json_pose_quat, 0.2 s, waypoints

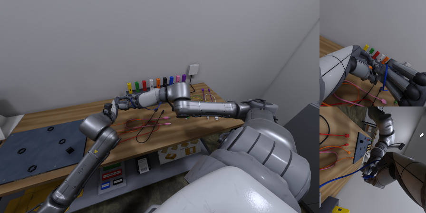R 542 -256 188, 93 8 -37, -5 100 8, 0, tips 17 39 134, 17 60 135, 7 47 72, -11 44 64. L 551 -257 160, -13 -93 -34, -99 14 -1, 0, tips 18 -41 123, 25 -61 124, 7 -49 68, -11 -47 60. Base. Head -40 42. Camera 118 -57 554, 56 -48 -67, -65 -76 0
{"right": {"position": [0.542, -0.256, 0.188], "rotation": [0.561, 0.002, 0.826, 0.047], "gripper": 0.000, "thumb": [0.017, 0.039, 0.134], "index": [0.017, 0.060, 0.135], "middle": [0.007, 0.047, 0.072], "ring": [-0.011, 0.044, 0.064]}, "left": {"position": [0.551, -0.257, 0.160], "rotation": [0.433, 0.535, -0.619, 0.378], "gripper": 0.000, "thumb": [0.018, -0.041, 0.123], "index": [0.025, -0.061, 0.124], "middle": [0.007, -0.049, 0.068], "ring": [-0.011, -0.047, 0.060]}, "base": [0.000, 0.000, 0.000], "head": [-0.705, 0.737]}

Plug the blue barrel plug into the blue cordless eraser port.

{"right": {"position": [0.541, -0.256, 0.189], "rotation": [0.557, 0.006, 0.829, 0.043], "gripper": 0.002, "thumb": [0.016, 0.033, 0.134], "index": [0.016, 0.068, 0.135], "middle": [0.007, 0.047, 0.079], "ring": [-0.011, 0.043, 0.069]}, "left": {"position": [0.551, -0.257, 0.159], "rotation": [0.432, 0.534, -0.624, 0.374], "thumb": [0.020, -0.057, 0.116], "index": [0.022, -0.046, 0.116], "ring": [-0.011, -0.046, 0.060]}}
